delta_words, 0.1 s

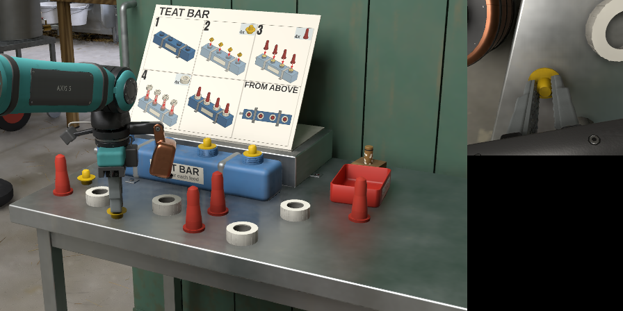R -228 554 1341, 0 100 0, -6 0 100, 16. Camera 583, 0 32 95, 100 1 0

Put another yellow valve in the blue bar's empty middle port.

R left 1 up 12 away 1 close 5
